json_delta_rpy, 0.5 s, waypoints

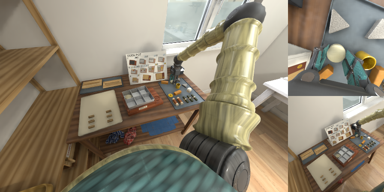R 649 -750 37, 0 0 -100, -97 25 0, 52. Head -33 46. Camera 118 -45 651, 59 -38 -72, -54 -84 0

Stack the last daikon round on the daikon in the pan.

{"arm": {"position": {"x": -0.3, "y": -2.2, "z": 24.6}, "rotation": {"roll": 0.3, "pitch": 0.0, "yaw": 0.0}, "grip": 0.44}, "head": {"pan": 0.1, "tilt": 0.0}}
